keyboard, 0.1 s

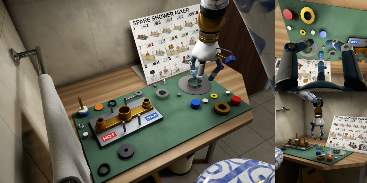R 203 421 568, 1 100 -1, -100 1 -5, 39, tips 0 -32 147, 22 13 147, -22 13 147. Camera 566, -4 64 77, 100 6 0

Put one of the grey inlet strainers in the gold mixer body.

> a10 f10 w10 e2 x16 thumb 0 -3 -2 index -9 -6 -4 middle 9 -6 -4
